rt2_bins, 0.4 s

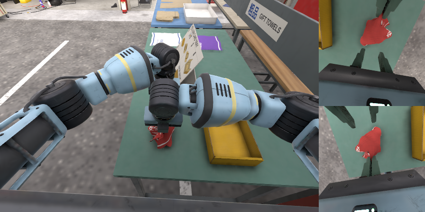R 433 5 955, 25 0 -97, 1 -100 0, 3. L 535 6 955, -13 0 -99, -1 100 0, 40. Base. Camera 143 4 1396, 66 3 -75, 5 -100 0

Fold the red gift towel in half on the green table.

0 126 123 149 129 128 120 243 130 134 143 130 125 120 143 128 128 128
